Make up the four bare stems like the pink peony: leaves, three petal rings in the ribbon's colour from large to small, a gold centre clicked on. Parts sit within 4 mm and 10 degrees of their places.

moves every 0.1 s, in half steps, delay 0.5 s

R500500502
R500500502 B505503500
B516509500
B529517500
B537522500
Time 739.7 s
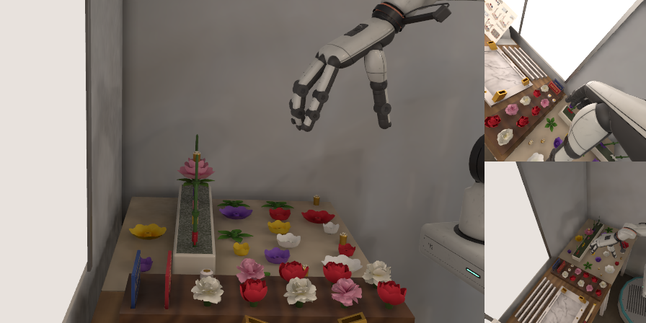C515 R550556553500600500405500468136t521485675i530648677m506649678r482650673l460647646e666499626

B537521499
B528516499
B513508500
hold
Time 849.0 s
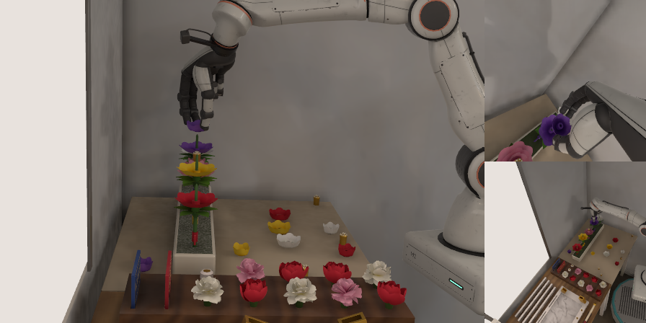C515 R476576643501600500452500588051t521529677i534601678m509601678r486558587l470557578e599507605

R502516500
R502518500
R502524500
R502526500
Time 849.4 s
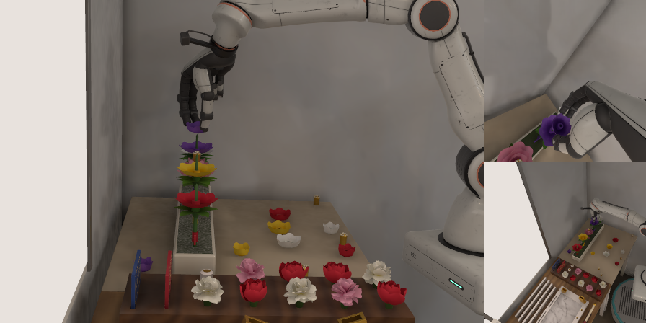C515 R475577643500600500452500588051t521529677i534601678m509601678r486558587l470557578e599507605

R502524500
R504516500
R504508500
Rt501503500m500499500
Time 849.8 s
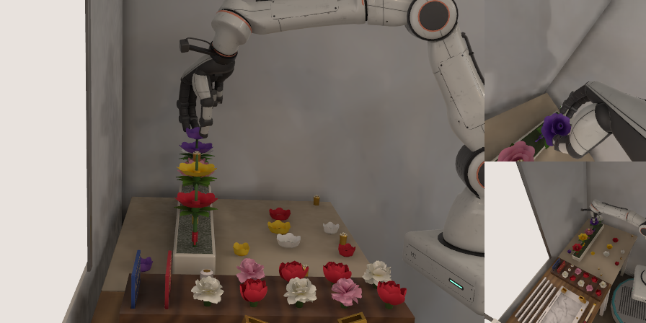C515 R475581643500600500452500588051t521529677i534601678m509601678r486558587l470557578e598507606

Rt500501500i500499500
Rt500499500i500501500m500501500
Rt500499500i500502500
Rt500498500i500502500m500502500
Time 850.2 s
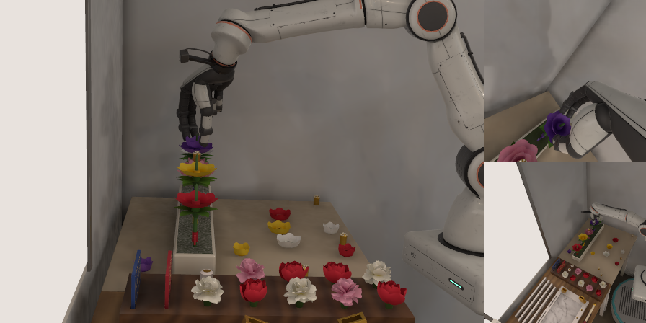C515 R476586643501600500452500588051t521529677i534601678m509601678r486558587l470557578e598507606

Rt500497500i500503500m500503500
Rt500495500i500506500m500507500r500500501l500500501
Rt500495500i500508500m500508500r500500503l500499502
hold
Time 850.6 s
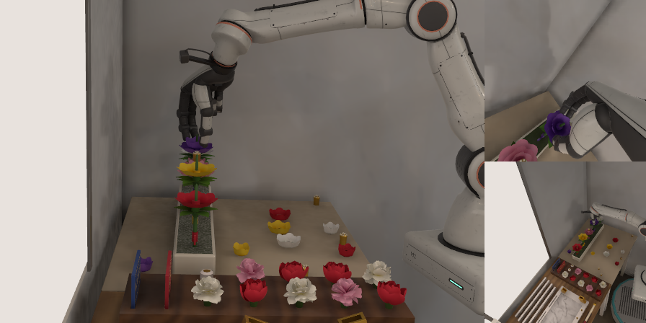C515 R476586643500600500452500588053t521527677i534602678m509602678r486558587l470557578e598507606

Rr500500503l500500502
Rr500500503l500500502
Rr499500503l500500502
Rr499500503l500500503
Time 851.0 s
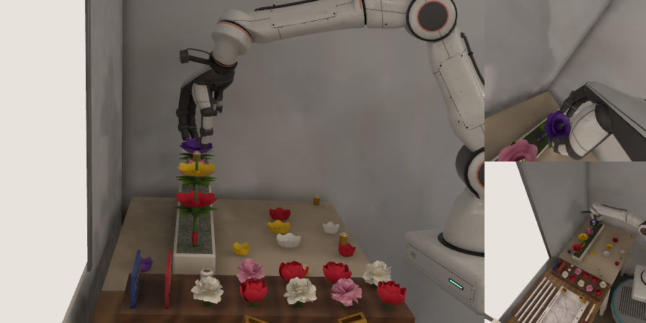C515 R476586643500600500452500588063t521523677i534607678m509608678r486558587l470557579e598507606

Rl501500502
hold
hold
R502486500
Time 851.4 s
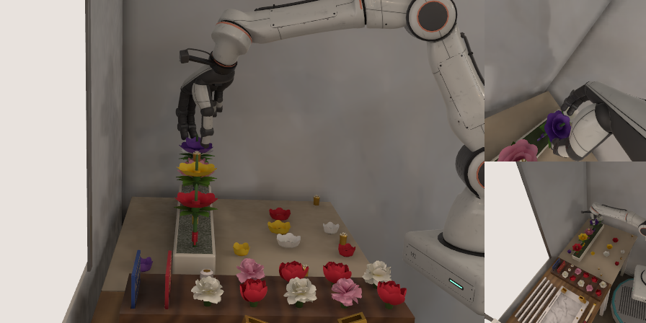C515 R476586643500600500452500588069t521521677i534612678m509611678r486558592l469556582e598507606

R504474500
R512464497
R526466497
R552472494
R578484488500498500500
R591506482500494500500
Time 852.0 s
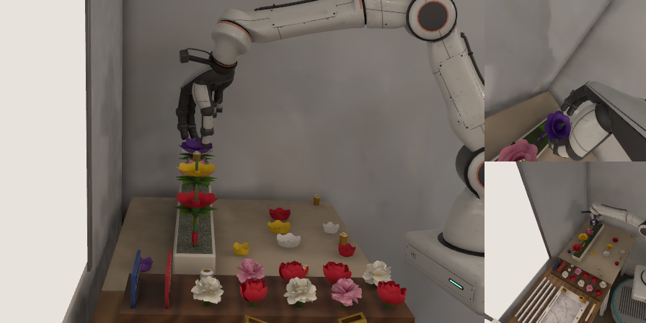C515 R475585643500600500452500588069t521521677i534612678m509611678r485558594l470556584e598507606

R591528480500494498500
R585552480498494498500
R579566478498494498500
R569574479500494498500
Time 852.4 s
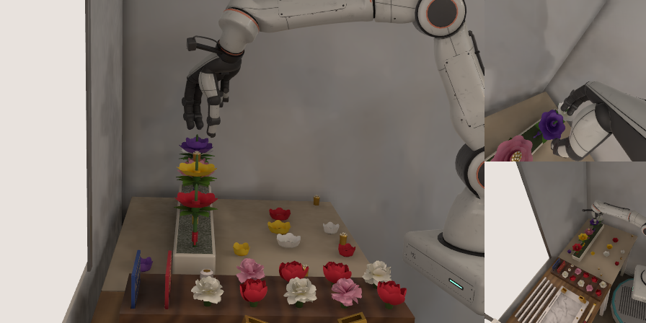C515 R481579643500600500452500588069t521521677i534612678m509611678r485558594l470556584e604504605

R563578479500492498500
R563580479500492498500
R563582479500494498500
R559582479500494500500
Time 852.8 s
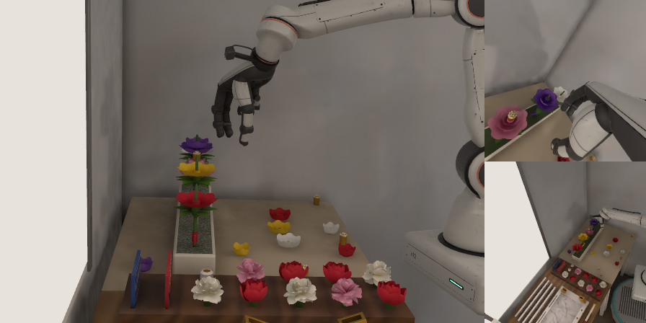C515 R500584639500600500448500586069t521521677i534612678m509611678r485558594l470556584e623499603

R555582479
R545578484498498498500
R530566491
R516548495
